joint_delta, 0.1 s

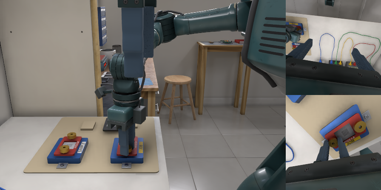R joints 82 16 -101 95 -99 77 96, 418 -7 37, 0 1 -100, -26 -97 -1, 24. L joints -20 134 39 120 131 -79 49, 349 228 314, 0 0 -100, 0 100 0, 110. Torso joints 387. Base. Camera 302 564 376, 12 -94 -32, -99 -13 0

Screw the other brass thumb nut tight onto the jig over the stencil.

R498502502499500499737476 L500500500501500501500500 B500500500
